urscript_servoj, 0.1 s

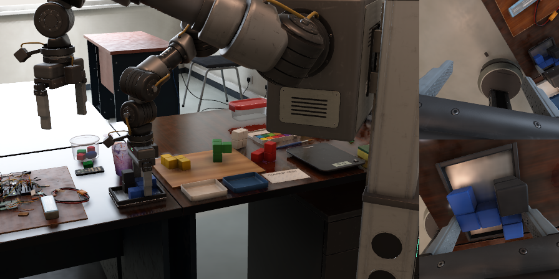R joints 86 -8 -121 67 -60 8 120, 540 4 37, 0 0 -100, 73 -68 0, 91. L joints 121 29 -123 94 -71 26 152, 560 272 303, 0 0 -100, 0 -100 0, 110. Torso joints 737. Base. Camera -187 1159 621, 39 -86 -32, -91 -41 -1
servoj([1.5037, -0.1392, -2.1098, 1.1610, -1.0535, 0.1373, 2.1011]) # right
rq_move(45) # right
servoj([2.1132, 0.5060, -2.1455, 1.6440, -1.2458, 0.4462, 2.6452]) # left
rq_move(0) # left
set_torso([0.737])
set_base([0.000, 0.000, 0.0000])

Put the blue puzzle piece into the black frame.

servoj([1.5036, -0.1350, -2.1091, 1.1667, -1.0527, 0.1348, 2.1016]) # right
rq_move(13) # right
servoj([2.1134, 0.5057, -2.1451, 1.6446, -1.2460, 0.4463, 2.6460]) # left
set_base([0.000, 0.000, -0.0004])
